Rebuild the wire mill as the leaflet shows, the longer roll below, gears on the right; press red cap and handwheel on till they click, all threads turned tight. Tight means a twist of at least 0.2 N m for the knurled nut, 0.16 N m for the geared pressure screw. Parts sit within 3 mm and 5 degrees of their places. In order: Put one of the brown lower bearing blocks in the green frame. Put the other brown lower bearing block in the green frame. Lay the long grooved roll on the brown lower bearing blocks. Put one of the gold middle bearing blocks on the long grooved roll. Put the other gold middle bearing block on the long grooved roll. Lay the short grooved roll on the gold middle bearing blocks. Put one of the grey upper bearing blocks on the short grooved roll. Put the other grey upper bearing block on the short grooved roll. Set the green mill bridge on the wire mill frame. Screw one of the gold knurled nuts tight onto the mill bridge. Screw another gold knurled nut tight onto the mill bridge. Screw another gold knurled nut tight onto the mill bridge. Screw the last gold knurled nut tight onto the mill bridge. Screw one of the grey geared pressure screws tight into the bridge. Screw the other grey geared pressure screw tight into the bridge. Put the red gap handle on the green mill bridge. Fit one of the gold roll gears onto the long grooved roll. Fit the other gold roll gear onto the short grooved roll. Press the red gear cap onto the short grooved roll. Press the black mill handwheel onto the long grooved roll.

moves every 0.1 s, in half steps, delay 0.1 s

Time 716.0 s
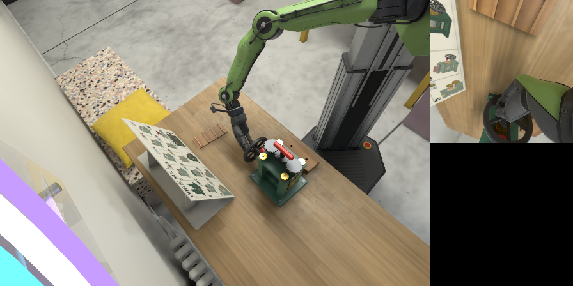C559 R499743380534503406504600505000t515541624i521551626m504550625r488550621e523660452

hold
R502500496
R506500494
R508498491
R508498491502500499500
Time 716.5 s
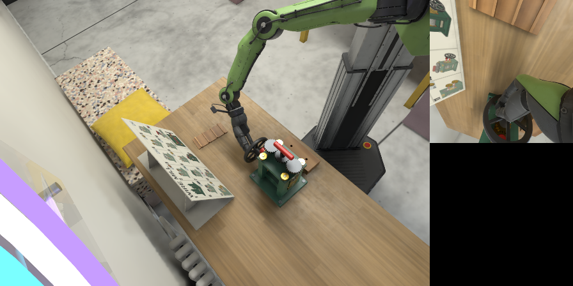C559 R499743380534503406505600505000t515541624i521551626m504550625r488550621e523660452

R507500492502500499500
R508500493
R508498491
R510498490
R508498491
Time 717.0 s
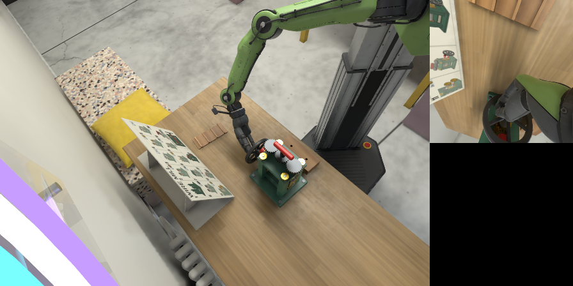C559 R501743378534504406505600506000t515541624i521551626m504550625r488549621e522660452

R508496491r499502501
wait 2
R494492506501500497500t500500499i500500499m500502500r499504502
R481486523503500494500t500491500i500510501m499511501r499513502
R462480545504500491500t500481500i501518501m499519501r500521501
R450474561501500490500t500479500i500520500m500521500r501517500
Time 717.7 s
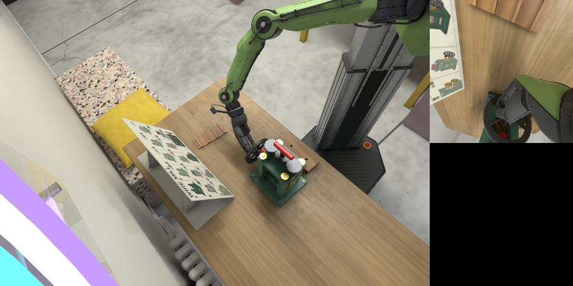C559 R499742380535504406507600507000t515539624i521553626m504553625r487554622e522659451

R455476554t500486500i500515499r501510499
R471484538501500497500r500507499
R488490516
R498496504m500501500
hold
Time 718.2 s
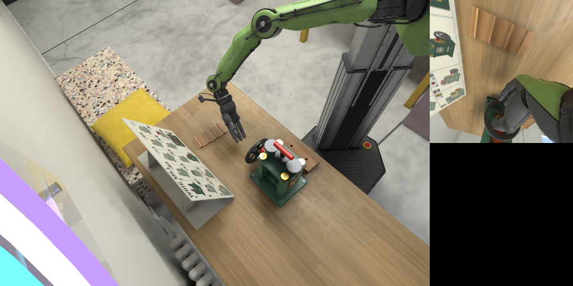C559 R490737392535504406512599508040t515519624i521575625m504574625r488574621e522658452

hold
hold
hold
hold
hold
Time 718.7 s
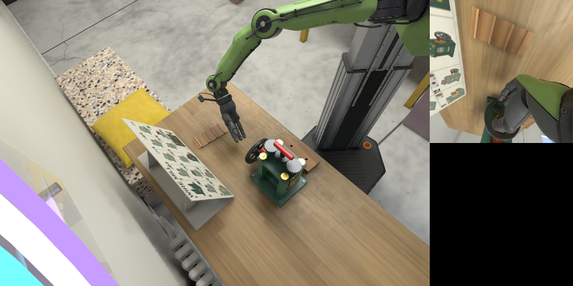C559 R490737392535503406512599508041t515519624i521575625m504574625r487575621e522659452

hold
hold
hold
hold
hold
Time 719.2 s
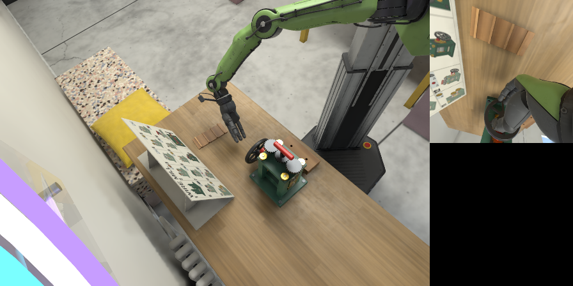C559 R490737391535503406512599508041t515519624i521575625m504574625r487575621e522659452

hold
hold
hold
hold
hold
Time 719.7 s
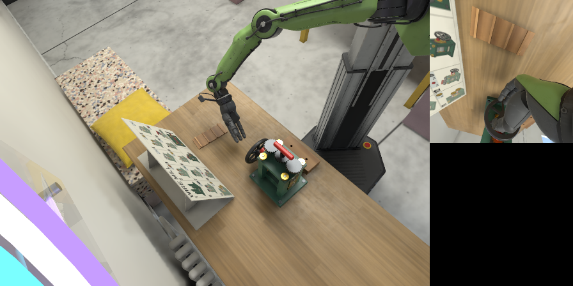C559 R490737391535503406512599508041t515519624i521575625m504574625r487575621e522659452

done
